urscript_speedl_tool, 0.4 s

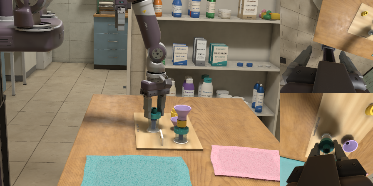R 65 463 1361, 0 100 0, 81 0 58, 48. L -81 201 1739, 0 100 0, 16 0 -99, 94. Base. Camera 538, 1 27 96, 100 -3 0

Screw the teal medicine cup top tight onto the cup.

speedl(in_tool([-0.001, -0.001, 0.017, 0.01, 0.00, -0.85]), a=5) # right
rq_move(152) # right
speedl(in_tool([0.000, 0.000, 0.000, 0.00, 0.00, 0.00]), a=5) # left
rq_move(0) # left
set_base([0.000, 0.000, 0.000])
